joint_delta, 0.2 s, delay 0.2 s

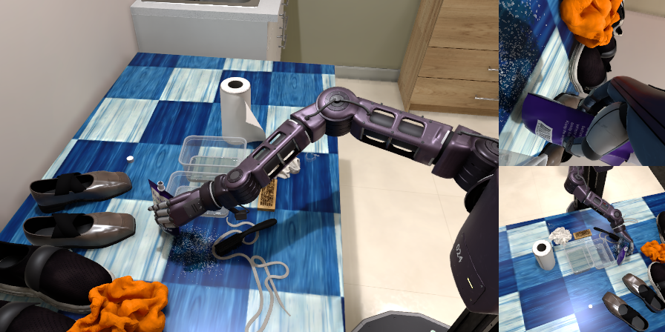R joints 97 30 -117 79 -155 35 -158, 715 -141 87, 70 -48 -53, 56 83 0, 27, tips 13 18 104, 17 57 105, 3 57 105, -10 55 102, -23 75 92. Torso joints 502. Camera 477 415 771, 7 -73 -68, -100 -9 0

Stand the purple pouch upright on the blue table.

R508500498503509501495485t500517496i500490498m501496499r500497499l500500500
